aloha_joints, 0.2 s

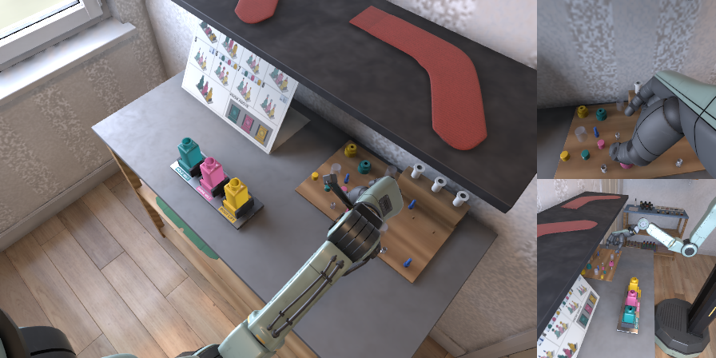R joints -7 9 108 15 -65 31, 661 175 149, 18 58 -80, 98 -21 7, 34, tips 20 19 149, 20 93 150, 8 52 89, -13 49 80. Torso joints 694. Base. Camera 237 -91 888, 30 46 -83, 83 -56 -1
[-0.126, 0.150, 1.888, 0.267, -1.139, 0.542, 0.30, 0.020, 0.019, 0.149, 0.020, 0.093, 0.150, 0.008, 0.052, 0.089, -0.013, 0.049, 0.080, 0.694, 0.000, 0.000, 0.000]

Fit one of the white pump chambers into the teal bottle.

[-0.054, 0.211, 1.779, 0.301, -1.073, 0.550, 0.30, 0.019, 0.019, 0.149, 0.020, 0.093, 0.150, 0.008, 0.052, 0.089, -0.013, 0.049, 0.080, 0.694, 0.000, 0.000, 0.000]
